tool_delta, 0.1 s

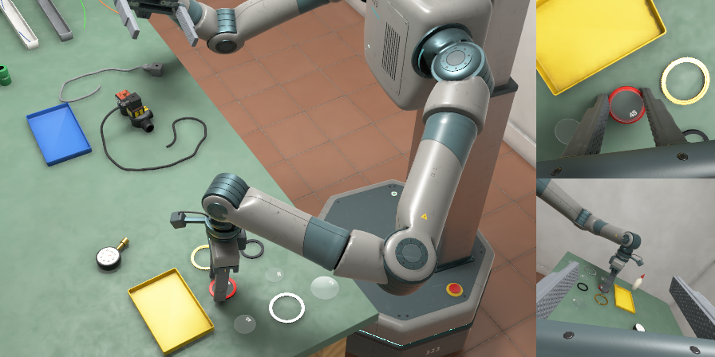R -239 997 1381, 36 7 -93, -83 -42 -36, 128. L -121 1284 928, -12 99 -2, -19 0 98, 47. Camera 2124, -1 72 69, 100 1 0

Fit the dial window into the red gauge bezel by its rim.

R500500500500500500500 L500500500500500500510
